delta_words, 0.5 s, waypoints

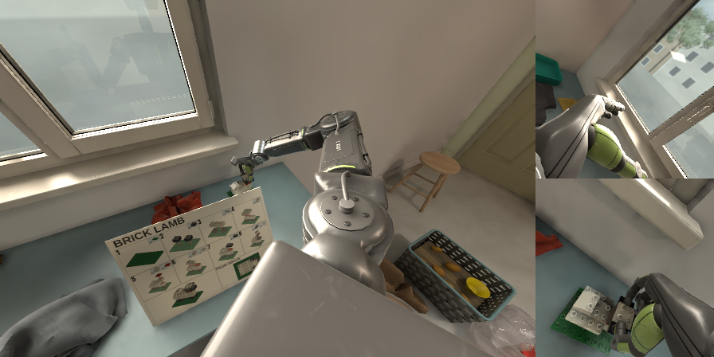R -104 586 613, -6 99 -8, -54 3 84, 17, tips 18 23 108, 19 64 108, 6 45 63, -10 43 56, -22 42 51. L -524 195 -4, -13 12 98, 99 2 13, 96, tips 15 12 123, 21 -106 124, 4 -106 125, -13 -107 122, -28 -104 102. Head -59 44. Camera 1422, 0 70 72, 100 0 0

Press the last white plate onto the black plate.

R right 1 up 2 tipaway 0 open 2t499498500i500502500m500500500r499500499l500500500 L right 0
